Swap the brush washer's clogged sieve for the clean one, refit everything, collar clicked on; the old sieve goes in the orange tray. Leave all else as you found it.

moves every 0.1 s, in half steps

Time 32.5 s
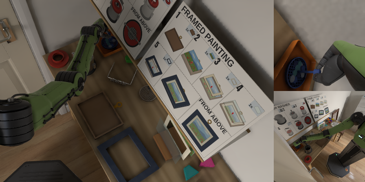C562 R479797483557579521466500594004t515533624i516559626m507545563r490543556e451743380

Rt500498500i500502500
Rt500497500i500503500
R500500498500500500500t500496500i500504500
Rt500497500m500500501
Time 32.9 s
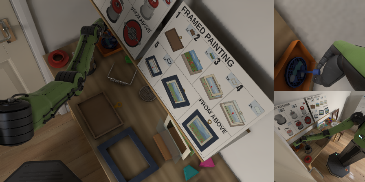C562 R479797483558579521466500594010t515529624i516563626m507545563r490543556e450743380

Ri499503500m500500502r500498505
Rm500499507r500499505
Rm500499505r500499505
Rm500498505r500499505
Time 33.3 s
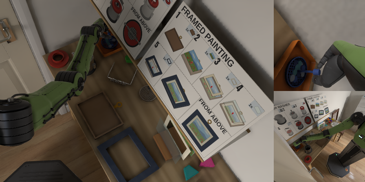C562 R479797483558579521466500594011t515528624i515566626m507543568r490542561e451743380

Rm500498504r500499505
Rr500499504
Rm500500502
Rm499501502
R500498500t500498500i500502500
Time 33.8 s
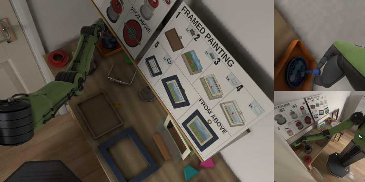C562 R479797483558579521466500594011t515528624i515566626m506542572r490540566e451743380

R500484498
R504468493500504500500t500498500m500501501
R518460473500508500500m500501501
R534462452500512498500m500501501
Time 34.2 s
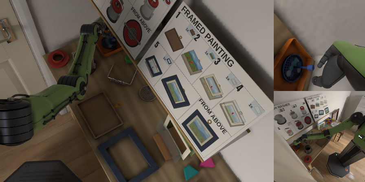C562 R482790479558579519469500595014t515526624i515568626m506543574r490540566e453746377

R546472433500516498500
R555478422500518500500
R558484417498520500500
R560488417499520498500
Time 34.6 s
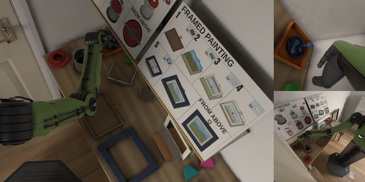C562 R492786465561579512481500598014t515526624i515568626m506543574r490540566e463752363

R560490417500522498500
R560494417500524500500
R561496416498524500500
R561498416499526498500
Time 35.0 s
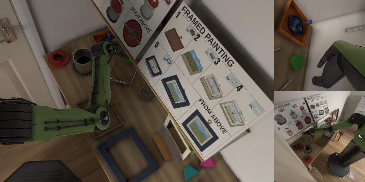C562 R506785444563578500500500600014t515526624i515568626m506543574r490540566e475752349

R560498417500526498500
R560500417500528498500
R560504417498532500500
R560508417498534500500
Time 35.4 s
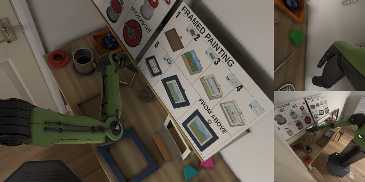C562 R517785429562577489518500598014t515526624i515568626m506543574r490540566e487747337

R560514419499534498500
R555518424499530498500
R540522444500520498500
R527524463
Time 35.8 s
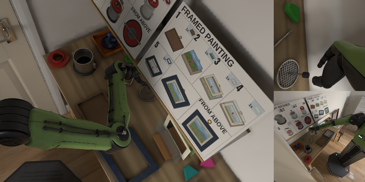C562 R529790412559577476538500592014t515526624i515568626m506543574r490540566e494741329

R513516480498502500500
hold
hold
hold
R500506500500496500500
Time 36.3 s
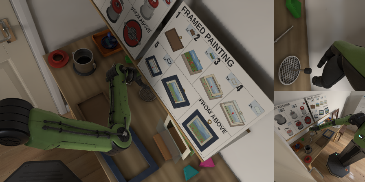C562 R530791411559576475539500592014t515526624i515568626m506543574r490540566e495741327

R500514500500492500500
R499518498500488500500
R498518500500486500500
R498516500500486500500
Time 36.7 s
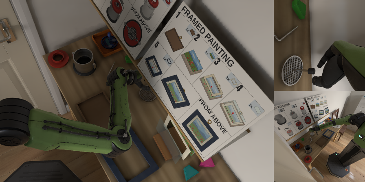C562 R530794410561577479533500595014t515526624i515568626m506543574r490540566e495741325

R498516500502488500500
R498516500502490500500
R499514498500490500500
R498510500
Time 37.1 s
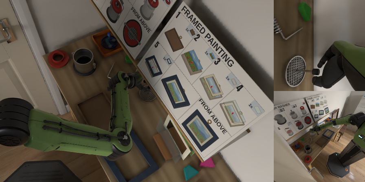C562 R530798411562577485524500597014t515526624i515568626m506543574r490540566e496740323

R500504500
hold
Rt500504500i500494500
Rt500505500i500493500
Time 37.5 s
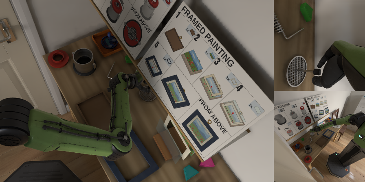C562 R530798411563577485523500597013t515527624i515567626m506543574r490540566e495741323

Ri500493499
Rt500504500i501493499
Rt500504500i501494500
Rt500504500i500497500
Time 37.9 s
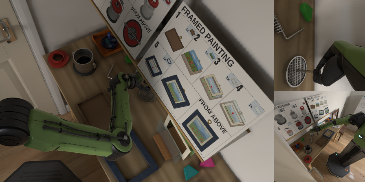C562 R530798411563577485523500597005t515531624i516559626m506543574r490540566e495741323

Rt500503499i500498499
Rt501507498i501494497m500500498r500500498
Rt501511496i502489495m500500497r500500497
Ri502490496
Rt501511497i502489497m500500497r500500497
Rm500500497r500500497
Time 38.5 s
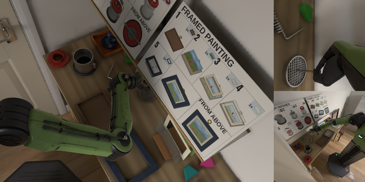C562 R530798411562577485523500597003t515533624i516558625m506544572r490540563e495741323

Rm500500497
Rt501509497i501491497m500500497r500500497
Rt501508498i501493498m500500497
R500498500m500500497r500501497
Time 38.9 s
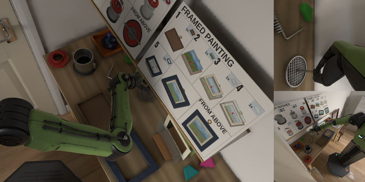C562 R530798411563577485523500597004t515532624i516558625m506544567r490540559e495741323

R500490500500506500500m500500497
R498482501500512500500m500500497
R488476507500510500500m500501498r500501499
R472470514498506500500
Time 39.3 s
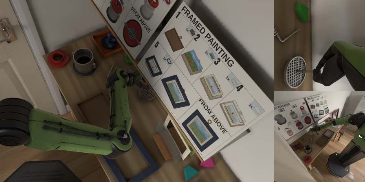C562 R529794411562577481529500596004t515533624i516559626m506545564r490542557e495741324

R449464523496496499500
R429458533494486499500
R415456538494478499500t501509497i501491496m500500499r500501499
R411458539494476499500t501510497i501489496
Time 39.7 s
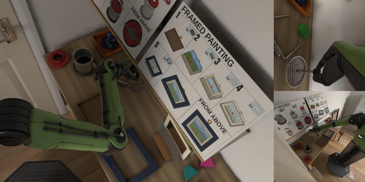C562 R516787417563576485520503598004t515533624i516558625m506545564r490542556e491745328

R411460539494474501500t501511497
R410462541494472501500
R410464541494470499500
R409466540496470499500
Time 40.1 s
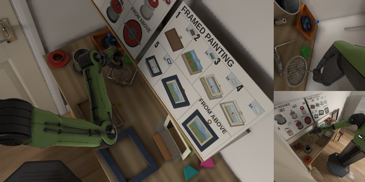C562 R494777427566575496497508600004t515533624i516558625m506545563r490543556e483752335

R409468540496470501500
R409468540494470501500
R409470540494468499500
R409474540494466499500
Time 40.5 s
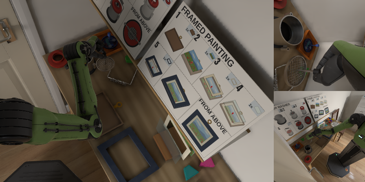C562 R475771436566575509474512596004t515533624i516558625m506545563r490543556e469759344

R406478542494466501500
R406482542494466501500
R411494539496468501500
R418506534496470499500
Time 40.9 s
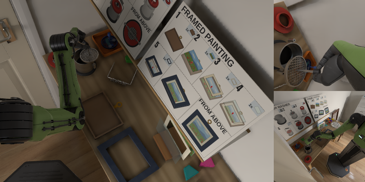C562 R458768444563575519454516588004t515533624i516558625m506545563r490543556e452762353

R441518523496478499500
R464526514498486500500
R484520507
hold
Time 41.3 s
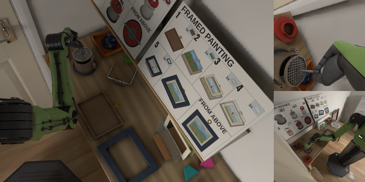C562 R450772448560575525444517581004t515533624i516558625m506545563r490543556e445764354

R498500500500500500500
hold
hold
R500504500500502502500
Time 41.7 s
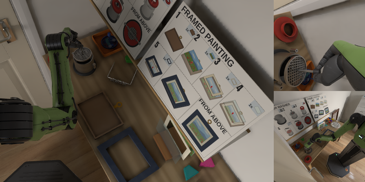C562 R449772447560576525444517581004t515533624i516558625m506545563r490543556e445764354

R502510500
R501514502
R500514502
R498510501501500502500
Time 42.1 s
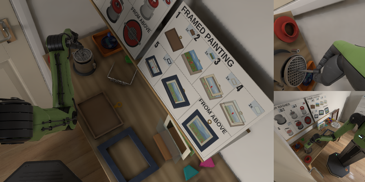C562 R450775448560576525445517581004t515533624i516558625m506545563r490543556e445764354

R498508501503502503500
R500506498511506507500
R504506491516510510500
R507504487518510510500
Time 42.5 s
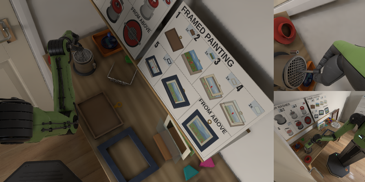C562 R450777447557577528448507585004t515533624i516558625m506545563r490543556e446765350

R509504488517508508500
R506502493511504507500
R501500496
R500498500500500500500
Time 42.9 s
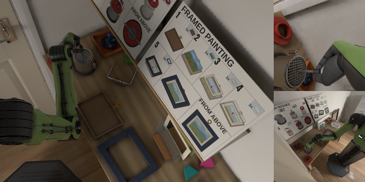C562 R451777446555577532451500587004t515533624i516558625m506545563r490543556e449766345

R500500500
R500504500
R500520500
R500538498500498500500
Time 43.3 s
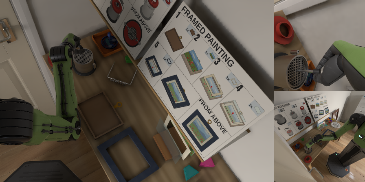C562 R451779446555577531450500587004t515533624i516558625m506545563r490543556e449767344

R500550498500496500500
R500552498
R500536498
R498518500500498500500t500508498i501492498
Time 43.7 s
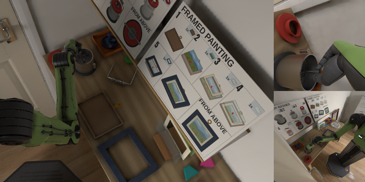C562 R451789446554578532449500586004t515533624i516558625m506545563r490543556e448768341

R498506500t500503499i500497499
R498500500t500499500i500501500
Rt500498500i500502500
Rt500497500i500503500
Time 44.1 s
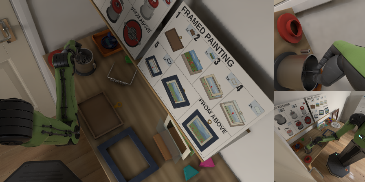C562 R451789446554577533448500586007t515531624i516560626m506545563r490543556e448768340

Rt500496500i499504500
Ri499504500m500500501
Rt500499500m500500502r500498505
R500496500t500498500i500504500m500499507r500497506
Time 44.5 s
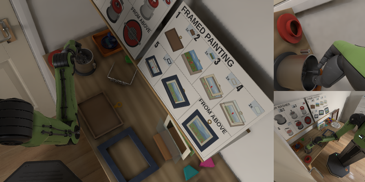C562 R451789446554577533448500586012t515528624i515564626m506545564r490543556e448768341

R498480501t500490500i500511500m500499504r500497507
R493462503t500481500i500519500m500499507r500499506
R474458506502494499500t500479500i500521500m500500505
R450466511502486499500m500500505
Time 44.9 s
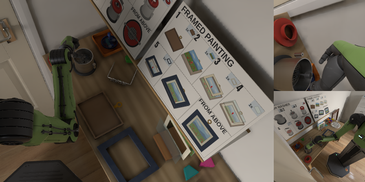C562 R447782447554577535446499584040t515509625i515585626m506543572r490540565e447768343

R425484515503478497500m500500503
R405504519503472497500r500500501
R401530520503472497500
R409548520503474497500
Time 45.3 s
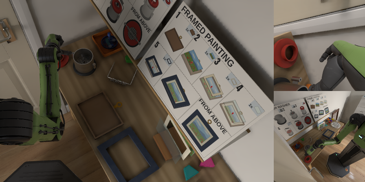C562 R428785451548574546431500572046t515505624i515589626m506543574r490540566e433769344

R425570515503480497500
R442582511503484497500
R464578506503490497500
R481558502
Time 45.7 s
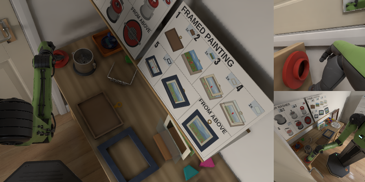C562 R418799453545572552424501565046t515505624i515589626m506543574r490540566e424770343

R490532500502498500500
R496510499
hold
hold
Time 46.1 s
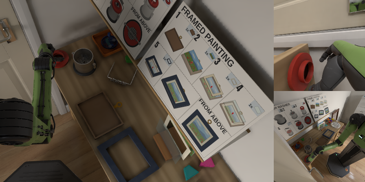C562 R417803453545572553424500565046t515505624i515589626m506543574r490540566e423770342

R500514500
R502528500
R502534500500500500500
R502530500
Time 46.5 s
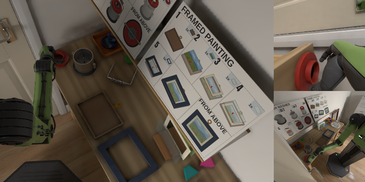C562 R417809453545572553424500565046t515505624i515589626m506543574r490540566e423770342

R500518500
hold
hold
Rt500504500i500497500
R500500500t500505500i500496500
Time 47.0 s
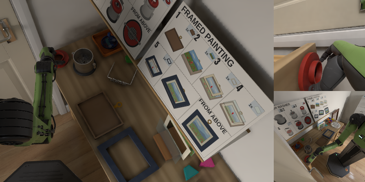C562 R418810453545572553424500565044t515506624i515588626m506543574r490540566e423770342

Rt500505500
Rt500504500i500496500
Rt500504500i500496500
Rt500504500i500496500
Rt500504500i500496500
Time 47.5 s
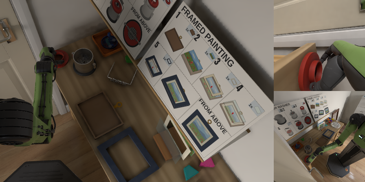C562 R418810453545572553424500565037t515511624i515583626m506543574r490540566e423770342

Rt500499500i500500499
Rt501507499i501492499m500500499r500500499
Rt501516498i501484498m500500497r500500497
Rt502524497i502477497
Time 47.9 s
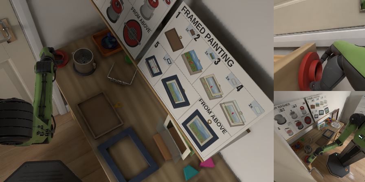C562 R418810453545572553424500565033t515513624i515580625m506543572r490540564e423770342

Rt501522497m500500497r500500497
Rt501524496i502476496m500500497r500500497
Rm500500497
Rm500500497r500500497
R500496500m500500497r500501497
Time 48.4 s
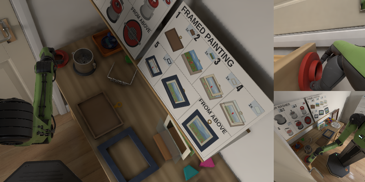C562 R418810453545572553424500565032t515514624i515580625m506543568r490540560e423770342

R500476500500500500500
R502452499m500500497r500501497
R509424498500502500500
R519406496500504500500
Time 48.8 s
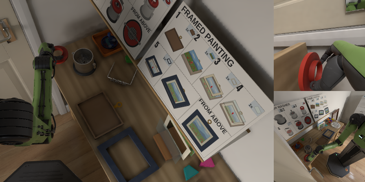C562 R418801453545572552424500565033t515514624i515580625m506544565r490541557e424770342

R534402494500506500500m500501498r500501499
R548410489500510500500
R567424485500516500500
R580440482500520500500
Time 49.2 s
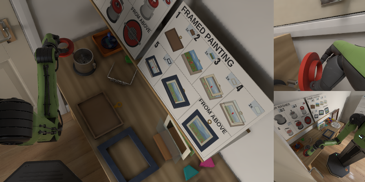C562 R430780450550572548431500572033t515514624i515580625m506545563r490542556e431769344

R591462480500522500500
R593484479500524500500
R580510482498518500500
R558528487499512498500
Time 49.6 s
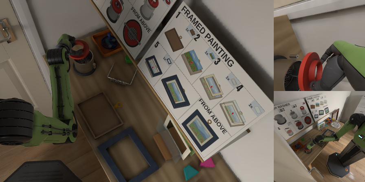C562 R446778446556572541441500581033t515514624i515580625m506545563r490542556e445768342

R532540493
R513542497
R504526499
hold
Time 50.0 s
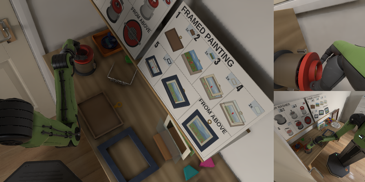C562 R451785445557572539443501582033t515514624i515580625m506545563r490542556e449768339

hold
R498500500
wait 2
R500502500
R500504500500502502500
R500510500
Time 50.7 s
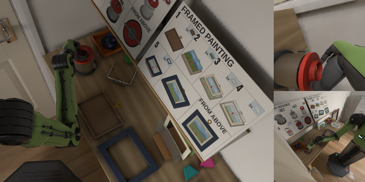C562 R451786445557573539443500582033t515514624i515580625m506545563r490542556e449768339

R500514500500500500500t500524495r500501499
R500518500
R500518500500498500500
R498516500
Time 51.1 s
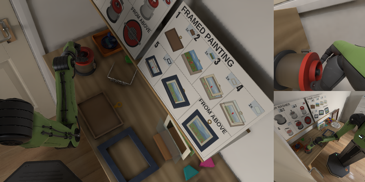C562 R451789445557572539443500582033t514514624i515580625m506545563r490543555e449768338

R499514498
R500510500
R500510500
hold
R500508502
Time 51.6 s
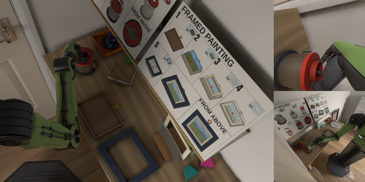C562 R451791445556572540442500582033t513514624i514580625m506545563r490543555e448769337

R500506502
R500502502
R500496502
R500496502
hold
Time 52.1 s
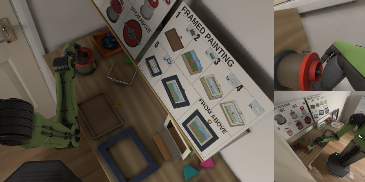C562 R451790445556573539442500582033t514514624i514579625m506545563r490543555e448769337

hold
Rt501512499i502488499
Rt499500500i499500500
Rt500499500i500502500
Rt500498500i500503500
Rt500497500i500504500
Rt500494500i500506500m500499503r500499503
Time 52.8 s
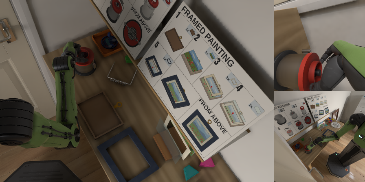C562 R451790445556572540442500582039t514510624i514583626m506545563r490543555e448769338

Rt500495500i500504500m500500506r500499505
Rt501498500m500499508r500499506
R500494498t501498500i501502500m500500506r500499505
R502478499500502500500m500500505r500499505
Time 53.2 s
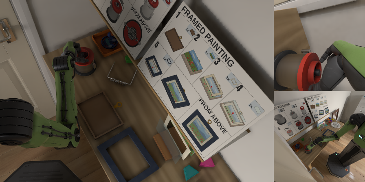C562 R451789445557572539443500582045t515505624i515587626m506544571r490542562e448769338

R507466496501506502500t500507500i501494500m500500504r500498505
R521464490504510507500t500512500i500489500
R539476482504516509500t500512500i500489500
R562488471504524511500t500511500i500488500
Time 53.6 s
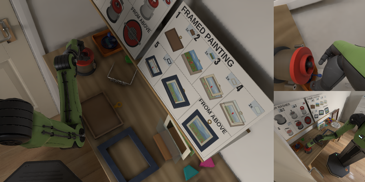C562 R457783443556574536451495587029t515516624i515577626m506543574r490540566e454767337

R578500465499530514500t500509500i500495500
R580510465497534514500t500507500i500495500
R575516468497534514500t500499500i500496500
R569520469497534514500t501506499i501488498m500500498r500501498
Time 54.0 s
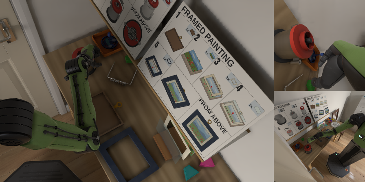C562 R471785436556580523471493595019t515523624i515571626m507543574r490540566e468762333

R566524470495534513500t500501500i500498500m499500500r500501500
R561526475495534513500t501511498i501492498m500500499r500500499
R556528478497534514500t499500501i499504501m500500501r500500501
R550530479497534514500t499499500
